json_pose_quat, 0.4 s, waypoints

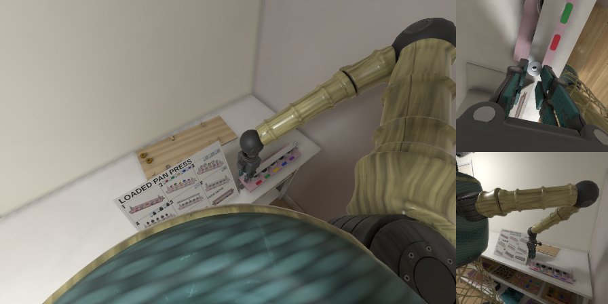R 477 -245 112, 1 0 -100, -96 -29 -1, 23. Base. Head -20 54. Camera 119 -26 855, 55 -20 -81, -34 -94 0
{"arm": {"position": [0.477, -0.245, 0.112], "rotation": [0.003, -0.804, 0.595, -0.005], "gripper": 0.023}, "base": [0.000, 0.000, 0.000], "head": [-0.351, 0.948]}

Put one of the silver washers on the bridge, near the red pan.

{"arm": {"position": [0.477, -0.245, 0.109], "gripper": 0.014}, "head": [-0.353, 0.947]}
